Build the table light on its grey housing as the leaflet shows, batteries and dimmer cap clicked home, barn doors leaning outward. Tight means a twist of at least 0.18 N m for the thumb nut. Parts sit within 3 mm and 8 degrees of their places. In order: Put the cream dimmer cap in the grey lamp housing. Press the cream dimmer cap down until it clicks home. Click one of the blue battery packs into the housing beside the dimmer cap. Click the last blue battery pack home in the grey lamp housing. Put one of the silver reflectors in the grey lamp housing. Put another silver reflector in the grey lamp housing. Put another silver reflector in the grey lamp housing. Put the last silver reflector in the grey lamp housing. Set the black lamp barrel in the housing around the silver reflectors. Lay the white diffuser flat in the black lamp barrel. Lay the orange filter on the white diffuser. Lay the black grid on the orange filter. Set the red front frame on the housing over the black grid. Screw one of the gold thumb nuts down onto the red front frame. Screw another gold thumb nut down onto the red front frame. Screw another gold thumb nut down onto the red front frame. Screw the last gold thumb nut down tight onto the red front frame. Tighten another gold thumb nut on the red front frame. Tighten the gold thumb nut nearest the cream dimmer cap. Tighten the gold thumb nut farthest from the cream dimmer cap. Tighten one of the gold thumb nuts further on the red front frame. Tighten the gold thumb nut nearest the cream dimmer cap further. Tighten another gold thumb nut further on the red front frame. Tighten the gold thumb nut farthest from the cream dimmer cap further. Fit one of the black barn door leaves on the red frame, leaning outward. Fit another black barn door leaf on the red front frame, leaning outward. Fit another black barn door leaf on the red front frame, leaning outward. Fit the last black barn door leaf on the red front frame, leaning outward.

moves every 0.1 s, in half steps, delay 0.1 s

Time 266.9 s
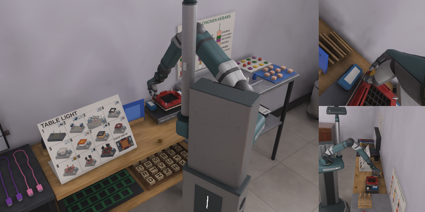C532 R482728638503600497442504582011t520528625i515566625m506544574e534608570

R537500522500508500500t495499500i500499500
R527500523500508500500t495499500
R504498534500504500500i500496499
R481500526500500500500
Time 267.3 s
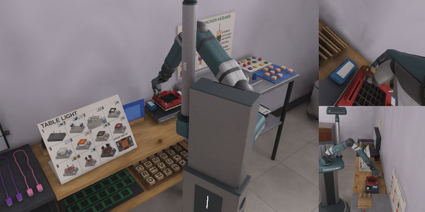C532 R487728643502600497447503585012t516528624i516566626m506544574e536610572

R470500499500496500500i499500500
R467498480500492500500
R463498476500492500500t505502500
R471500473500494500500t512502501
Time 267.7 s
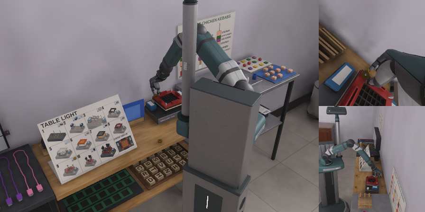C532 R483728644502600497445504583014t505526624i515566626m506544574e534611572

R493502461t519505501
R515504470t521509500
R528500499500506500500t505504499
R536500520500508500500t497500500
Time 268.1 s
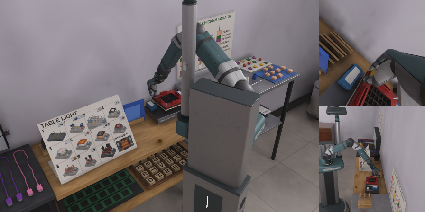C532 R482728638503600497442504582011t520529624i515566626m506544574e534608570

R539500523500508500500
R529500525500506500500i500496499
R504498534i501496499
R485500533t499500500
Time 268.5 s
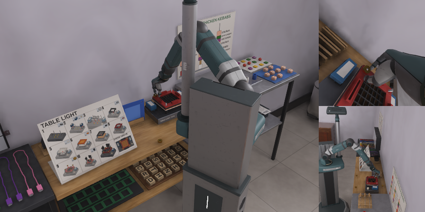C532 R488728643502600497447503584012t516528624i515566625m506544574e536610572

Ri500499500
R496500502i499500500
R500498497
hold
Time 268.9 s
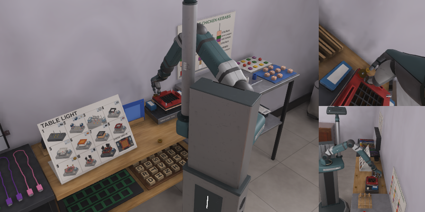C532 R486728646502600497447504584012t514527625i515565625m506544574e536611573

R491500495t501501500
R480500484500496500500
R470500477500494500500
R463500476500492500500t507502500
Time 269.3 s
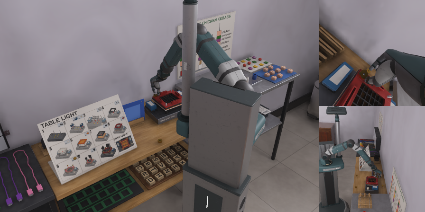C532 R483728645502600497445504583013t507526624i515566625m506544574e534611572

R471500473500494500500t513504500
R492500462t520507500
R515502473t520511499
R530500501500506500500t504504500
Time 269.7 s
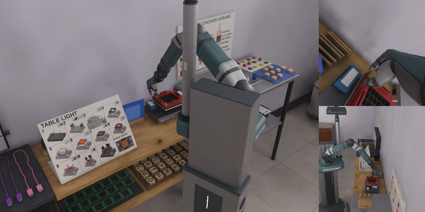C532 R480728639503600497442504581014t515525624i515566625m506544574e533610570

R536500520500508500500t496500500
R537500522500508500500t494498501
R529502525500506500500
R504500534500504500500
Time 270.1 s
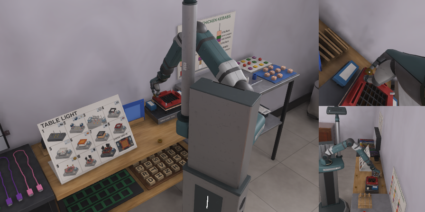C532 R485728641502600497445503584012t517529624i515569626m506544574e535608571

R480500527500500500500i500499500
R470500499500496500500
R467498480500494500500
R463498476500492500500
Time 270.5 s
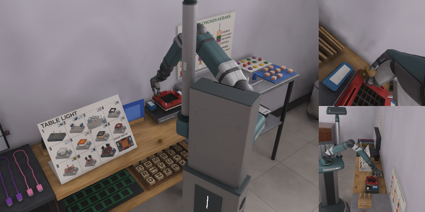C532 R483728644502600497445504584015t508524625i515566626m506544574e534611572

R467498480500494500500t511505500
R480494481t517509500
R493492487501498501500t515514499
R503496494500500500500t504506499
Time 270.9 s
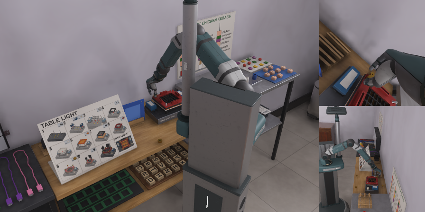C532 R478727641503600497442504582015t515525625i515566626m506544574e532610570

Rt498500500
Rt496497500
R500500500
Rt498492500i500507500
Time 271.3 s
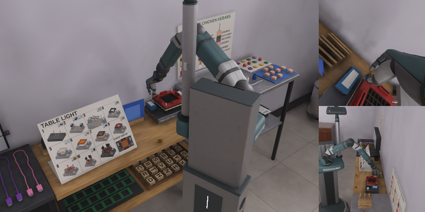C532 R478727640502600497442504581010t517529624i515566626m506544574e533610570

hold
R499500499t499494500
hold
hold
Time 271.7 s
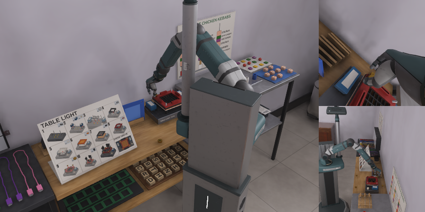C532 R479727640502600497442504581021t515522624i515573626m506544574e533610570

hold
R501494499
R501486499
R506472503
R513454510501502501500
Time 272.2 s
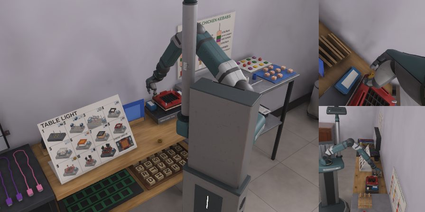C532 R479725640502600497442504581022t515521624i515573626m506544574e533608569

R525434518501506501500
R536422523501508501500
R536426523501506501500
R529444519500504500500
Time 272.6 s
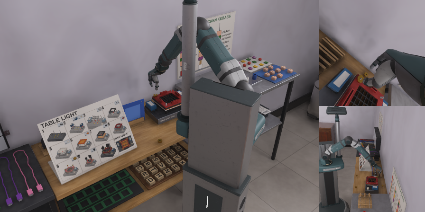C532 R483713643501600498445502583022t515521624i515573626m506544574e538602567

R519466512500504500500
hold
hold
hold
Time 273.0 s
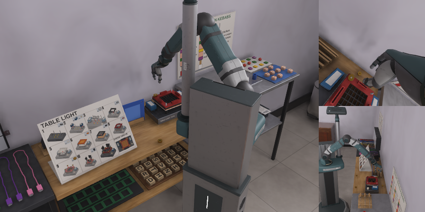C532 R487705646501600499447502585022t515521624i515573626m506544574e541597565

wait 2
B501500499
B506500491
B515500475
R504500504 B526499457
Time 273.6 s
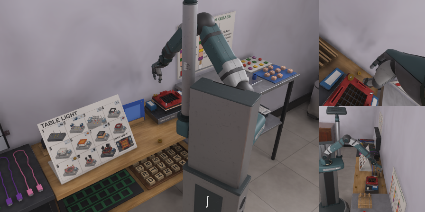C532 R490705648501600499449502586022t515521624i515573626m506544574e545597568

B535498443
R505500504 B541498434
B543497432
B542497432
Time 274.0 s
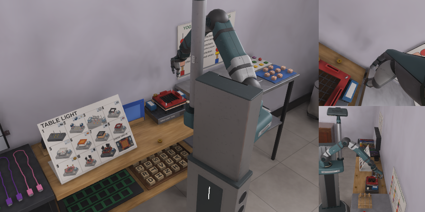C532 R521705668501600499462502592022t515521624i515573626m506544574e562598579

B538498439
B531498451
R497498496 B522499465
R497498497 B511499482
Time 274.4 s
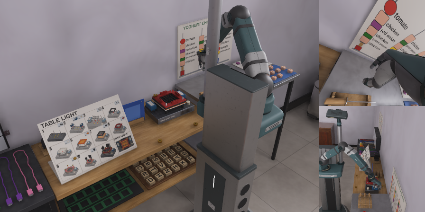C532 R563705685501600498479502598022t515521624i515573626m506544574e587598590

B506500496
R494498498 B511500501
B522500501
R507502503 B534500500
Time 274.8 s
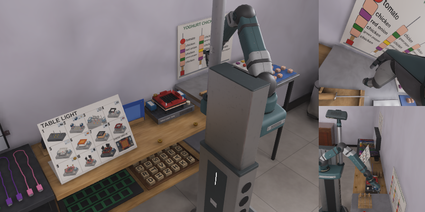C532 R571705687501600498482502598022t515521624i515573626m506544574e593597593

B544500500
B552500501
B559500501
B564500500
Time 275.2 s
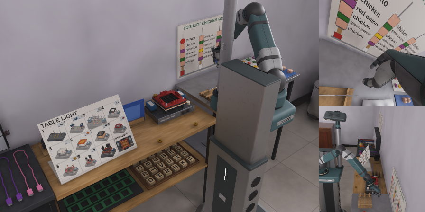C532 R589705699501600498482502598022t515521624i515573626m506544574e612597605

B568500500
B570500500
B570500500
B567500500
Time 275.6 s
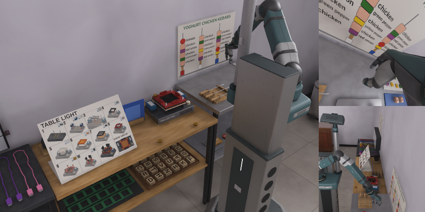C532 R613705714501600498482502598022t515521624i515573626m506544574e637597621

B563500500
B558500500
B551500500
B542500500
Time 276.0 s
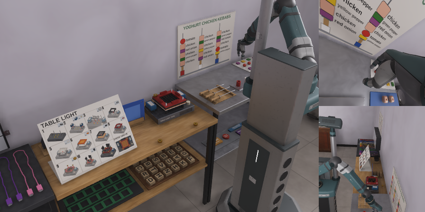C532 R633705727501600498482502598022t515521624i515573626m506544574e654597632

B532500500
B522500500
B511500500
B503500502
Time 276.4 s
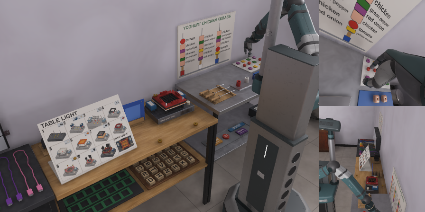C532 R645705735501600498482502598022t515521624i515573626m506544574e666597639

B499500507
B500500514
B501500521
B502500528
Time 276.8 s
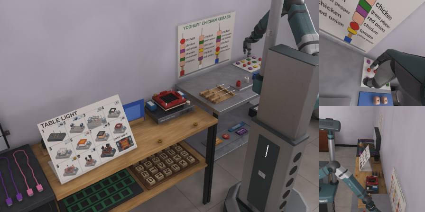C532 R641705734501600498479502598022t515521624i515573626m506544574e664597640

R498500499 B502500535
B502500542
B503500548
B503500553
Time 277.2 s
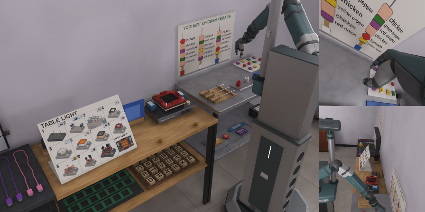C532 R624705731501600498469502595022t515521624i515573626m506544574e656598640

R500500500 B503500558
R498498499 B503500563
B504500568
B504500573
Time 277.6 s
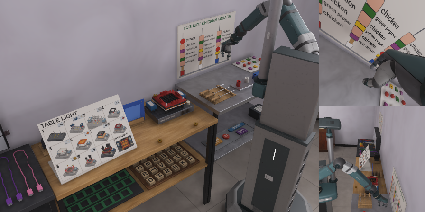C532 R601705724501600498455502589022t515521624i515573626m506544574e648598639

R500500500 B504500577
R499500499 B504500580
B505500582
B505500584
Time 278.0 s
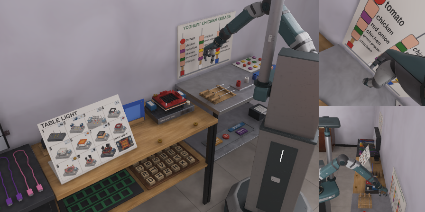C532 R569705707501600499436502577022t515521624i515573626m506544574e634598634

R500500500500498500500 B505500586
B505500588
B505500589
R502500499500500500500 B505500588
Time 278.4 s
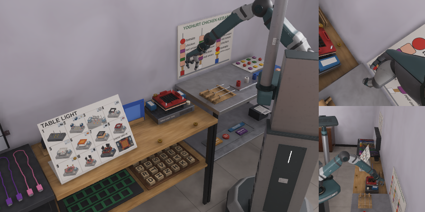C532 R539705680502600499419502558022t515521624i515573626m506544574e620598626

B505500588
B505500587
B505500584
B504500582
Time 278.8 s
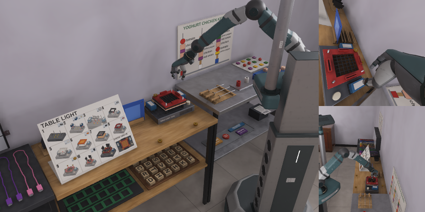C532 R517705646502600500407502536022t515521624i515573626m506544574e609598614

B504500579
B504500576
B505500572
B504500568
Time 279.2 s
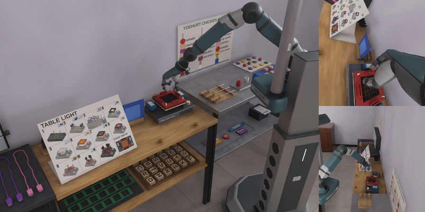C532 R505705611502600500401502513022t515521624i515573626m506544574e602598601

B504500563
R500498500 B503500557
B503500552
R501500502 B503500546
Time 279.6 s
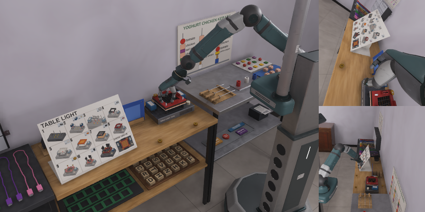C532 R501705578502600501400502493022t515521624i515573626m506544574e597598587

B503500540
B502500533
B501500526
R500498500 B501500519
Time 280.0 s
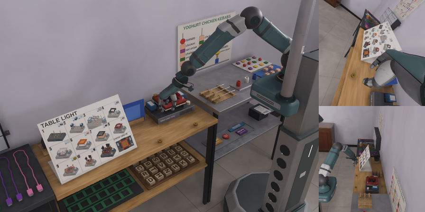C532 R501705562502600501402502482022t515521624i515573626m506544574e597598582

R499500502 B501500513
R498500504
hold
hold
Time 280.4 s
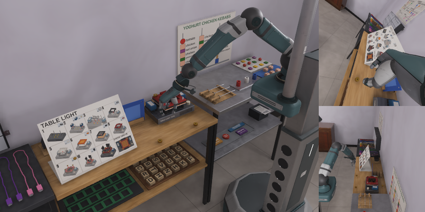C532 R502705556502600501402502478022t515521624i515573626m506544574e596598579

hold
R495514502 B500500500
R488536508500502500500
R477568514499504502500
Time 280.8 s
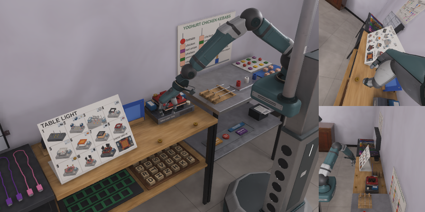C532 R501708556502600501402502479022t515521624i515573626m506544574e594600579

R468592519499506502500
R463610521499506502500
R463616521499506502500
R470616518498504504500
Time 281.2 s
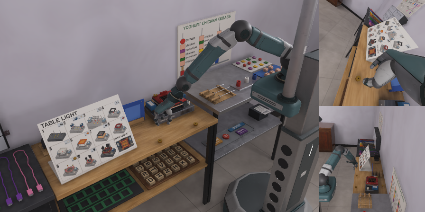C532 R494727560501600501402501482022t515521624i515573626m506544574e586611579

R478604515
R488576508499502502500
R494546504
R499520502
